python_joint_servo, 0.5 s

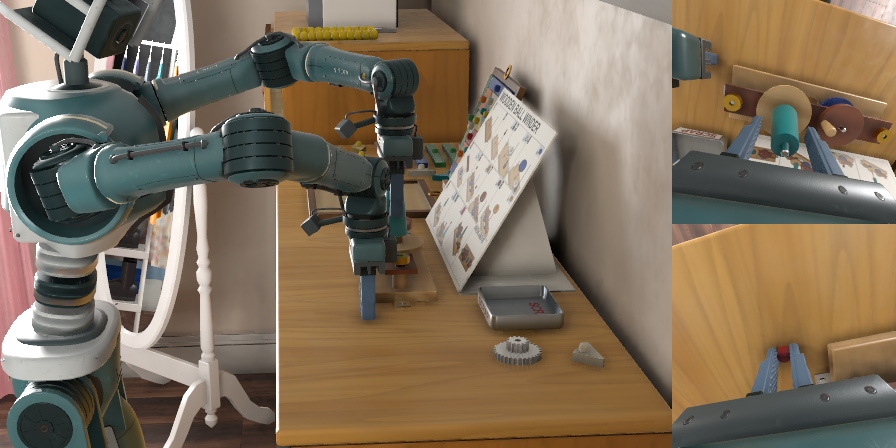R joints 108 32 -118 99 -78 70 -118, 468 -144 1043, 1 -2 -100, 1 100 -2, 17. L joints 108 10 -102 68 -70 89 -124, 527 28 1162, -1 1 -100, 0 100 1, 60. Torso joints 501. Base. Camera 333 -1754 1660, 5 96 -28, 100 -6 -1
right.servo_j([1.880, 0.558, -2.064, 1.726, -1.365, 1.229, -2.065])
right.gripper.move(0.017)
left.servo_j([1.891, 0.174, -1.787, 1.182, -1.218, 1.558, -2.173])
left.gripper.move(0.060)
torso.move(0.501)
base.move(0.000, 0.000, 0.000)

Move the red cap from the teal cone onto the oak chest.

right.servo_j([1.872, 0.553, -2.067, 1.720, -1.368, 1.223, -2.067])
right.gripper.move(0.000)
left.servo_j([1.884, 0.175, -1.789, 1.183, -1.223, 1.553, -2.181])
